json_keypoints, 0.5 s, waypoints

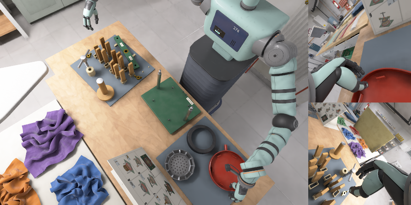R 554 -459 258, 0 0 -100, 94 34 0, 32, tips 13 17 105, 20 62 106, 5 62 105. L 528 540 37, -6 -6 -100, -69 -72 9, 19, tips 13 -24 105, 20 -55 106, 5 -56 106. Base. Camera 800 266 952, -28 -28 -92, -77 64 4
{"right": {"points": [553.8, -458.8, 377.6, 529.3, -468.1, 257.6, 578.4, -450.3, 257.6], "thumb": [12.8, 17.1, 104.6], "index": [19.8, 62.0, 105.6], "middle": [5.2, 61.7, 105.3]}, "left": {"points": [535.1, 547.3, 156.3, 514.3, 526.0, 38.5, 541.0, 553.7, 35.1], "thumb": [12.7, -24.4, 104.9], "index": [20.3, -55.0, 105.7], "middle": [5.4, -56.4, 105.6]}, "base": [0.0, 0.0, 0.000]}

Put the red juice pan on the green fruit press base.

{"right": {"points": [553.7, -458.6, 377.7, 529.4, -467.9, 257.7, 578.2, -450.1, 257.7], "thumb": [12.8, 16.9, 104.6], "index": [19.8, 62.1, 105.2], "middle": [5.2, 62.0, 105.0]}, "left": {"points": [535.2, 546.8, 144.2, 521.1, 532.3, 25.5, 534.9, 546.6, 23.8], "thumb": [12.8, -34.6, 104.9], "index": [20.4, -42.9, 105.8], "middle": [5.4, -45.3, 105.7]}, "base": [0.0, 0.2, 0.000]}
